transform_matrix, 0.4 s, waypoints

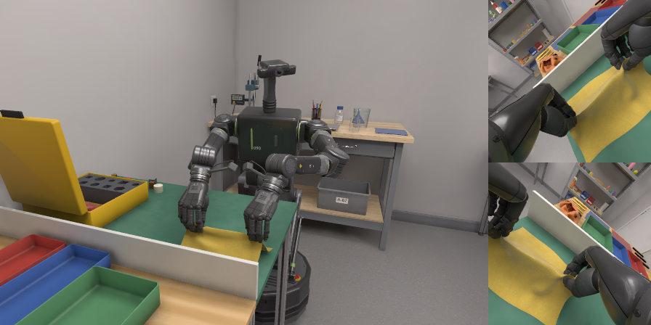R 742 -51 851, 5 7 -100, 100 6 5, 0, tips 15 41 123, 20 55 125, 4 56 124, -13 51 121, -27 53 110. L 744 111 853, 3 -8 -100, -97 25 -5, 0, tips 14 -35 124, 17 -48 125, 3 -45 124, -13 -47 122, -28 -49 110. Base. Camera 1499 306 1307, -92 -27 -29, -29 96 2
right matrix: -0.064 0.997 0.048 0.742 0.995 0.060 0.074 -0.051 0.071 0.053 -0.996 0.851; gripper: 0.000; thumb: 0.015 0.041 0.123; index: 0.020 0.055 0.125; middle: 0.004 0.056 0.124; ring: -0.013 0.051 0.121; little: -0.027 0.053 0.110
left matrix: -0.248 -0.968 0.027 0.744 -0.966 0.245 -0.079 0.111 0.069 -0.046 -0.997 0.853; gripper: 0.000; thumb: 0.014 -0.035 0.124; index: 0.017 -0.048 0.125; middle: 0.003 -0.045 0.124; ring: -0.013 -0.047 0.122; little: -0.028 -0.049 0.110
base: 0.000 0.000 0.000

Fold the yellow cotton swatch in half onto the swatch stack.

right matrix: -0.064 0.997 0.048 0.742 0.995 0.060 0.074 -0.053 0.071 0.053 -0.996 0.872; thumb: 0.017 0.055 0.117; index: 0.020 0.045 0.121; middle: 0.004 0.052 0.123; ring: -0.013 0.052 0.122; little: -0.027 0.054 0.110
left matrix: -0.248 -0.968 0.027 0.744 -0.966 0.246 -0.078 0.109 0.069 -0.046 -0.997 0.874; thumb: 0.018 -0.054 0.117; index: 0.020 -0.036 0.119; middle: 0.004 -0.042 0.123
